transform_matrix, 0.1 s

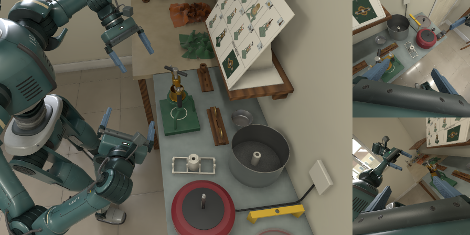R 452 -147 405, -8 98 -16, 91 0 -42, 110. L 422 97 408, 51 -38 -77, -60 -80 0, 110. Base. Camera 656 -563 965, -11 61 -79, 99 11 -6
right matrix: 0.416 0.906 -0.080 0.452 0.181 0.004 0.984 -0.147 0.891 -0.423 -0.162 0.405; gripper: 0.110
left matrix: 0.621 -0.598 0.506 0.422 -0.463 -0.801 -0.379 0.097 0.632 0.001 -0.775 0.408; gripper: 0.110
base: 0.000 0.000 0.000

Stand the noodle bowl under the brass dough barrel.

right matrix: 0.418 0.905 -0.081 0.454 0.182 0.004 0.983 -0.146 0.890 -0.425 -0.163 0.404
left matrix: 0.623 -0.598 0.504 0.424 -0.462 -0.801 -0.380 0.099 0.631 0.004 -0.775 0.406
base: 0.032 0.022 0.000
